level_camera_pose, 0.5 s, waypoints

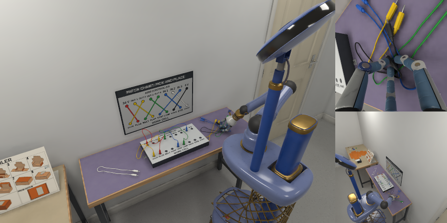R 381 1137 1374, -53 82 22, 75 57 -32, 16, tips 0 -13 147, 18 7 148, -15 7 147. Base. Camera 1157, -3 57 82, 100 6 0
R595784593447582522575557468016t500500500i500500500m500500500 B500500500

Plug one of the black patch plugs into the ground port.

R595782594447582522576558469000t500506497i488497495m510496495
